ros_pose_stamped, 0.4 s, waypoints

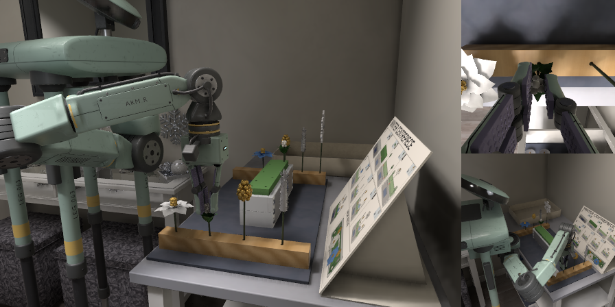R 522 -115 117, 1 0 -100, 99 17 1, 12. Base. Camera 899 -707 383, -46 86 -22, 88 47 -3
pose: {position: {x: 0.5221, y: -0.1145, z: 0.1168}, orientation: {x: 0.643, y: 0.765, z: 0.003, w: 0.003}}
gripper: {position: 0.0125}
base: {forward: 0.0000, left: 0.0000, turn_left: 0.000}

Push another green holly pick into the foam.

pose: {position: {x: 0.5247, y: -0.1063, z: 0.1635}, orientation: {x: 0.643, y: 0.765, z: 0.003, w: 0.003}}
gripper: {position: 0.0063}
base: {forward: -0.0002, left: 0.0000, turn_left: 0.000}
